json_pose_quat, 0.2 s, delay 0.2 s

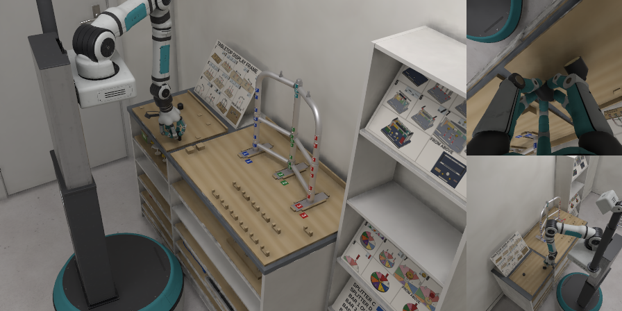R 389 192 59, 22 3 -97, 97 10 22, 27, tips 0 -19 146, 20 -6 146, 14 18 145, -13 17 146, -19 -6 145. Base. Camera -231 -1771 1488, 34 72 -60, 91 -42 1
{"arm": {"position": [0.389, 0.192, 0.059], "rotation": [0.072, 0.666, 0.738, 0.085], "gripper": 0.027, "thumb": [0.000, -0.019, 0.146], "index": [0.020, -0.006, 0.146], "middle": [0.014, 0.018, 0.145], "ring": [-0.013, 0.017, 0.146], "little": [-0.019, -0.006, 0.145]}, "base": [0.000, 0.000, 0.000]}

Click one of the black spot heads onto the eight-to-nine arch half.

{"arm": {"position": [0.396, 0.182, 0.102], "rotation": [0.073, 0.675, 0.729, 0.084], "gripper": 0.012, "thumb": [0.000, 0.003, 0.132], "index": [-0.010, 0.003, 0.125], "middle": [-0.005, -0.004, 0.127], "ring": [0.007, -0.008, 0.125], "little": [0.010, 0.003, 0.124]}}
